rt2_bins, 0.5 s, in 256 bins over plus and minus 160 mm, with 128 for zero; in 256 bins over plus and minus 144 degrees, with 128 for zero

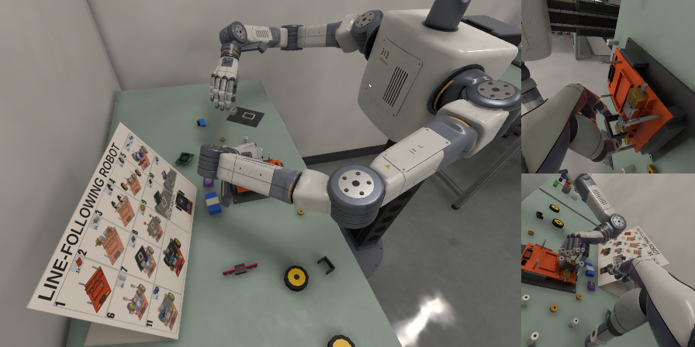R 537 -198 188, 12 32 -94, 35 87 34, 96, tips 15 -12 123, 21 106 124, 4 106 125, -13 107 122, -28 104 102. L 522 -19 75, -1 -70 -71, 100 -1 0, 21, tips 15 -22 124, 15 -69 125, 6 -45 63, -10 -43 56, -22 -42 51. Base. Camera 646 549 657, -20 -65 -73, -97 25 4

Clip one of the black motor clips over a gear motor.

0 128 128 128 128 128 128 0 128 128 128 128 128 128 128 128 128 128 128 128 128 128 128 125 129 123 119 124 129 241 128 128 128 128 128 128 128 128 128 128 128 128 128 128 128 128 128 128
